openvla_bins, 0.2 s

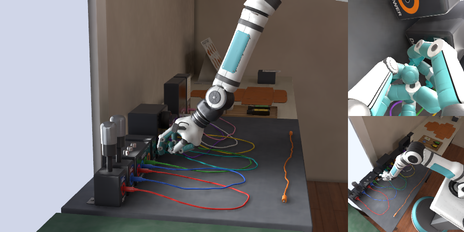R -22 120 1717, -64 69 34, 8 -38 92, 25, tips 0 17 122, 19 -8 144, 14 21 146, 15 -14 99, 23 8 77. Base. Camera 519, 0 -98 -21

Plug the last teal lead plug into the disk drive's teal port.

128 128 128 125 122 128 48 128 128 128 128 128 128 128 128 128 128 128 128 128 128 128 128 128 128
